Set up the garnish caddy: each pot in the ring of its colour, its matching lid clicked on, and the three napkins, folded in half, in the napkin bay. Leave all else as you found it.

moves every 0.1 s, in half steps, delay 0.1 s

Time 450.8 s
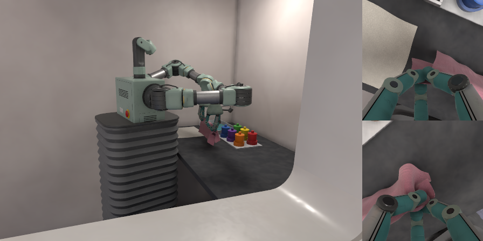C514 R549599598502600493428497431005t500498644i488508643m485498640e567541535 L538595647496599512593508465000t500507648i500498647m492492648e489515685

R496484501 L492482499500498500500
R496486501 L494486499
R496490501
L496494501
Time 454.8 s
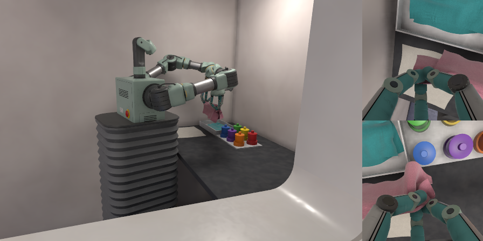C514 R562578649512599507464511407005t500498644i488508642m485498640e559524573 L546575698491597521585518451000t500507648i500498647m492492648e480507690

R499504561503488493500 L503502562507512503500
R499504561503488493500 L503504562507512503500
R501508559505490493500 L503508560507512503500
R502514556505490493500 L503512558504514501500
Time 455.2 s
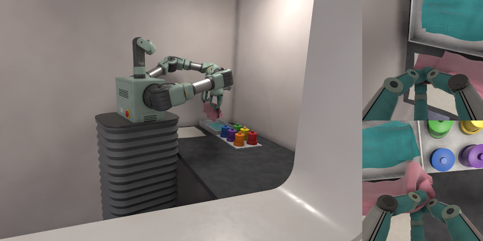C514 R562579659515598509470514405005t500498644i488508642m485498640e555525582 L547576708491596525581521446000t500507648i500498647m492492648e481509691

R506524552505490493500 L506520552504514501500
R509532545503490493500 L509530545502512500500
R511538533503490493500 L511536535502510498500
R511540523503492493500 L511538523500510498500
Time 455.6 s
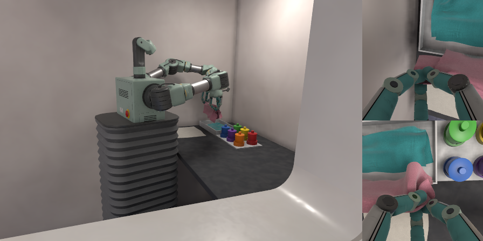C514 R563584669518598512476516404005t500498644i488508642m485498640e551528590 L548580717492596527577523441000t500507648i500498647m492492648e482513692

R510538511 L508534513500508498500
R509532505501496496500 L507528505500506498500
R506526499 L504522501500504498500
R504518499 L504516499
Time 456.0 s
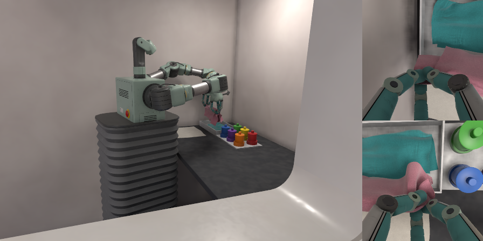C514 R565590671520597514480518404005t500498644i488508642m485498640e550533592 L550586720494596527575522437000t500507648i500498647m492492648e483518693

L500508498500502498500
hold
L497498496
R497498496
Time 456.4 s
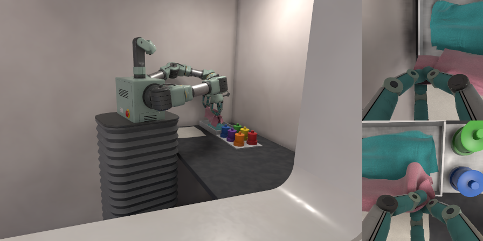C514 R566592672520597514481518404005t500498644i488508642m485498640e550534593 L551588721495596526574521436000t500507648i500498647m492492648e484520694

hold
hold
hold
hold
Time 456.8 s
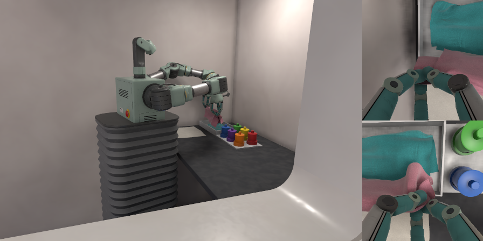C514 R566592672520597514481518404005t500498644i488508642m485498640e550534593 L551588721496596526574521436000t500507648i500498647m492492648e483520694

R499498492 L497498494
hold
L497496494500500500500
L497496494
hold
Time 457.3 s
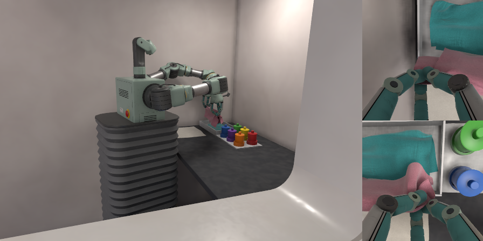C514 R566593671520597514481518404005t500498644i488508642m485498640e550534592 L551588720496596526574521436000t500507648i500498647m492492648e484520694

hold
R499496496
hold
hold
hold
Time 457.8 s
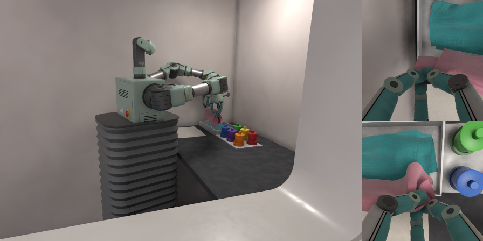C514 R566592671520597514481518404005t500498644i488508642m485498640e550534592 L551588720496596526574521436000t500507648i500498647m492492648e483520694

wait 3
R499500494 L497500496
R499502494502500498500 L499502496
R499508494 L499506496
R501510494e502518500 L501510494
R501514494e502524500 L501514494
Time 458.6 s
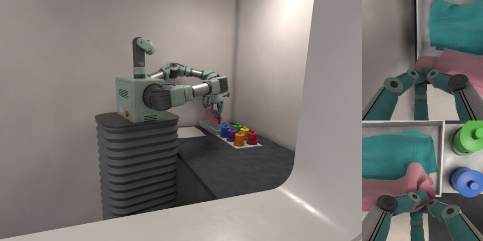C514 R566593671521597514481518404005t500498644i488508642m485498640e551535592 L551588720496596526574521436000t500507648i500498647m492492648e484520694

R503518492500500498500 L501518494500502498500
R505522491 L503520493
R505526491501500496500 L503524493
R507526493 L505526495502502498500
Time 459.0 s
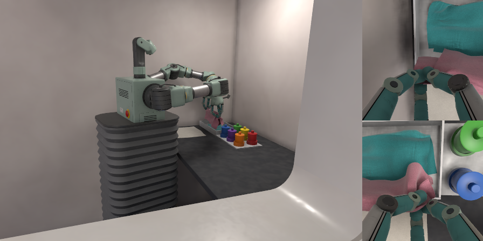C514 R567596670522597514481518404005t500498644i488508642m485498640e551538591 L552592719496597526574520436000t500507648i500498647m492492648e484522694

R507526495 L508526497501502496500
R510524497502500498500 L512524498503502495500
R512522498501500496500 L514524502503502493500
R514518500 L516522502503502493500
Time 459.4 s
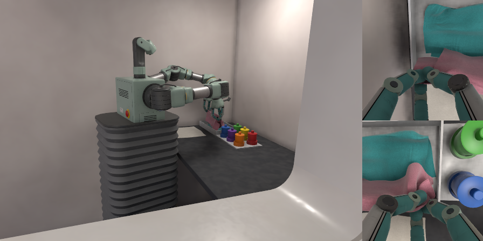C514 R568601670523596515481519404005t500498644i488508642m485498640e552541590 L553596719498596526574519435000t500507648i500498647m492492648e485525694

R514516502501500496500 L519520503503502492500
R514514502501500496500 L519518503503502492500
R514514502503500493500 L519518505502500490500
R515514504 L519518505504500489500
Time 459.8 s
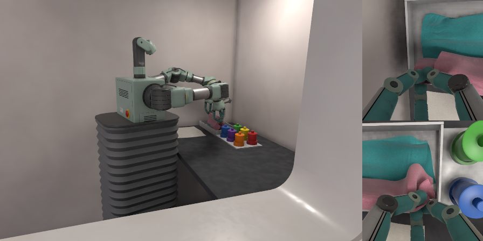C514 R571604671525596515481520404005t500498644i488508642m485498640e552543591 L557600720502596528574517435000t500507648i500498647m492492648e486528694

R517514504503500493500 L517518506504500489500
R517512504503500493500 L517518506504502489500
R517512504503500493500 L519516507504502489500
R517512504 L519516507504502489500
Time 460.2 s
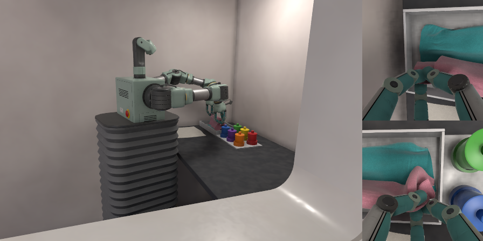C514 R574607672529594516482522404005t500498644i488508642m485498640e551545592 L561604722508595530575514435000t500507648i500498647m492492648e487531694

R517512504501500494500 L519518505504502489500
R517512504503500493500 L519518505504502489500
R517512504503500493500 L519516507504502489500
R517510504503500493500 L519516507504502489500
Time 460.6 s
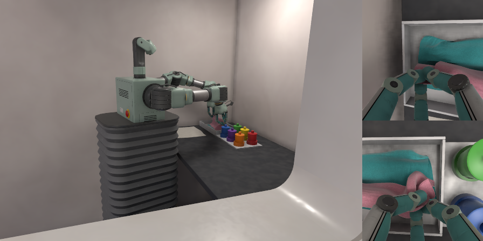C514 R577610673532593517483523404005t500498644i488508642m485498640e551547593 L564607723514594531575511434000t500507648i500498647m492492648e488535694

R517510506 L519516507504502489500
R517510506501500494500 L521514507504502489500
R517510506503500493500 L521514507506502489500
R515508504 L519512505507500491500
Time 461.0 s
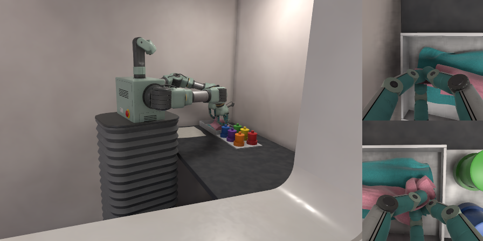C514 R580612675535592518483525405005t500498644i487508642m485497640e550549594 L569610725520592533575508434000t500507648i500498647m492492648e488538693

R514508502503500495500 L515510506505500491500
R512506502 L513508504505500491500
R510504501501500496500 L511508504
R506502501 L506504501503502495500
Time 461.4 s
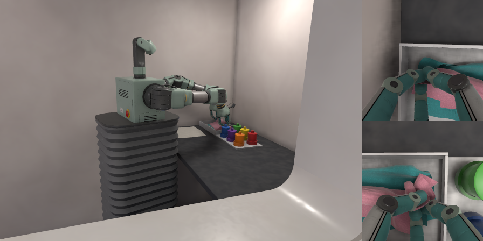C514 R583614676537591519484527405005t500498644i487508642m485497640e549551595 L572613726524590536575506434000t500507648i500498647m492492648e490541693

L504502499
R502498498
L498498498502500498500
hold
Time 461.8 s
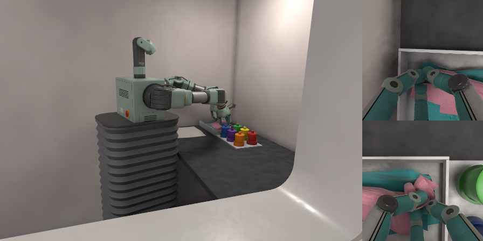C514 R584614677538590519484527405005t500498644i487508642m485497639e548551596 L574614727526589537574505433000t500507648i500498647m492492648e490543692

hold
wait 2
L495498497
L493498495500500502500
L491500495499500504500
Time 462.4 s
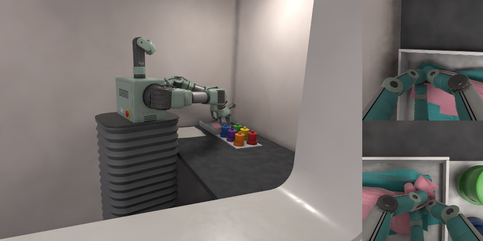C514 R584615677538590519484527405005t500498644i487508642m485497639e548551596 L574614727527589537575505434000t500507648i500498647m492492648e490543692

L489502494499502506500
L489504494497502508500
L487504494497502508500
L485504494498502510500
